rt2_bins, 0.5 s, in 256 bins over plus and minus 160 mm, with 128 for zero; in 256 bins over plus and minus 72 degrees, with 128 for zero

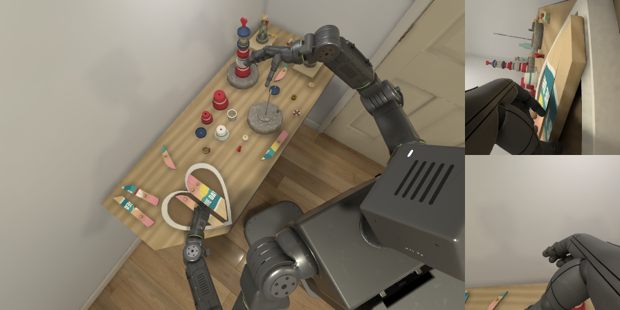R 555 -15 1269, -12 77 -62, 97 21 7, 81, tips 13 -10 103, 18 89 104, 3 90 105, -11 90 102, -24 88 86. L 321 361 861, 64 13 -76, -45 86 -24, 24, tips 13 -14 104, 12 -65 105, 5 -37 62, -8 -34 55, -18 -33 48. Base. Camera 167 244 1792, 32 -13 -94, -44 -90 -3

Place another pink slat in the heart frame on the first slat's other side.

0 128 128 128 128 128 128 0 128 128 128 128 128 128 128 128 128 128 128 128 128 128 128 135 116 128 128 128 128 179 128 128 128 128 128 128 128 128 128 128 128 128 128 128 129 128 128 128
